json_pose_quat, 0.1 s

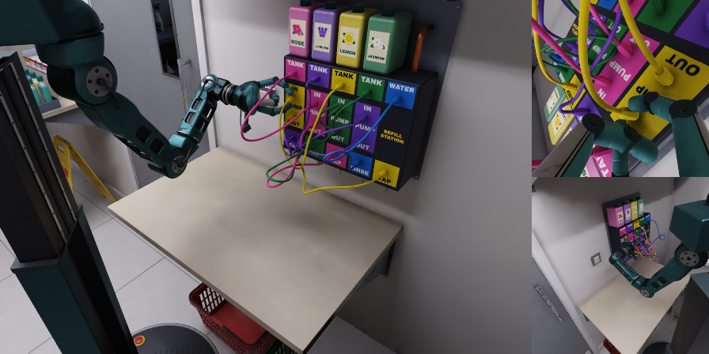R 561 184 1286, 98 -18 -10, 17 98 -11, 31, tips 0 29 106, 17 10 148, -20 11 148. Base. Camera 338 -815 1713, 12 82 -56, 99 -16 -2
{"arm": {"position": [0.561, 0.184, 1.286], "rotation": [0.664, 0.028, 0.741, -0.097], "gripper": 0.031, "thumb": [0.000, 0.029, 0.106], "index": [0.017, 0.010, 0.148], "middle": [-0.020, 0.011, 0.148]}, "base": [0.000, 0.000, 0.000]}

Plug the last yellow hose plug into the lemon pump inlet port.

{"arm": {"position": [0.553, 0.178, 1.284], "rotation": [0.678, 0.044, 0.728, -0.090], "gripper": 0.033, "index": [0.019, 0.011, 0.152]}}
